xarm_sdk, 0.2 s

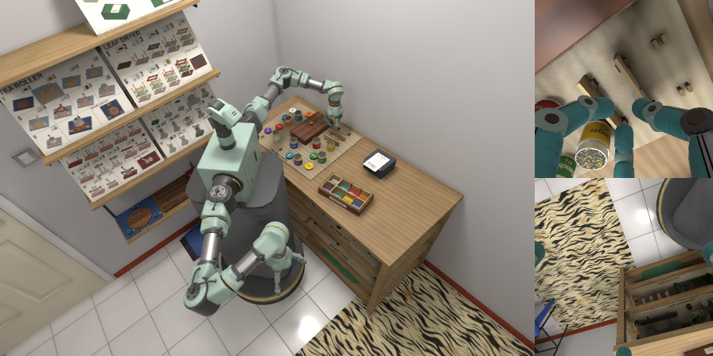R 298 -398 259, 0 0 -100, 0 100 0, 142, tips 0 -82 147, 71 41 147, -71 41 147. L 409 561 103, 1 0 -100, 64 77 0, 19, tips 0 17 147, 16 -9 146, -15 -9 146. Base. Camera 486 -814 1306, -24 60 -76, 97 21 -14
right.set_servo_cartesian([298.2, -398.2, 259.4, 180.0, -0.1, -180.0])
right.set_gripper_position(850)
right.move_thumb(0.0, -81.8, 146.7)
right.move_index(70.7, 40.8, 146.7)
right.move_middle(-70.7, 40.8, 146.7)
left.set_servo_cartesian([408.7, 560.6, 103.4, 179.9, 0.4, 140.0])
left.set_gripper_position(117)
left.move_thumb(0.0, 17.2, 146.7)
left.move_index(15.8, -9.2, 146.3)
left.move_middle(-15.5, -8.7, 146.4)
base.move(0.0, 0.0, 0.0)

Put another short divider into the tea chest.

right.set_servo_cartesian([298.3, -398.3, 259.6, 179.9, -0.1, -180.0])
left.set_servo_cartesian([406.4, 575.5, 103.8, 179.8, -0.1, 143.2])
left.move_thumb(0.0, 17.7, 146.9)
left.move_index(15.7, -9.1, 146.6)
left.move_middle(-14.8, -8.5, 146.7)
base.move(0.0, 0.1, 0.0)
